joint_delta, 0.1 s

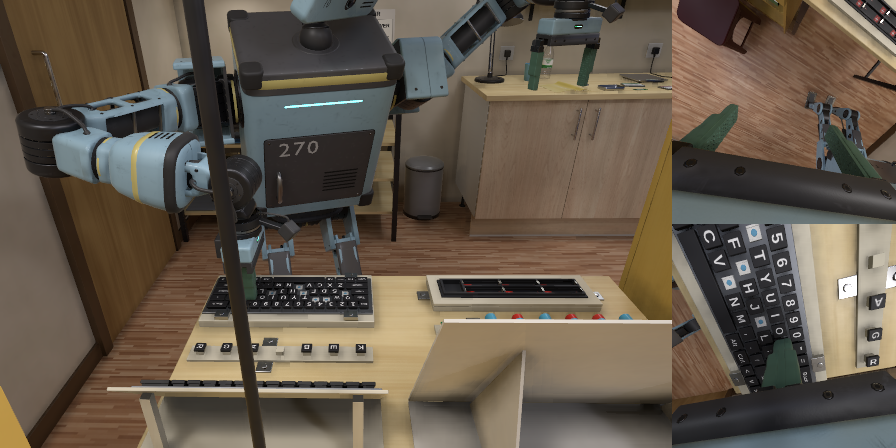R joints 118 49 -102 118 86 -80 -4, 437 -213 889, 0 0 -100, 95 -30 0, 0. L joints 51 127 -6 113 129 -96 15, 303 467 1181, 0 0 -100, 0 -100 0, 110. Torso joints 416. Base. Camera 1113 -234 1357, -86 23 -46, 27 96 -2

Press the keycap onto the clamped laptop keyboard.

R510512510471518488457521 L500500501500500500500500 B500500500
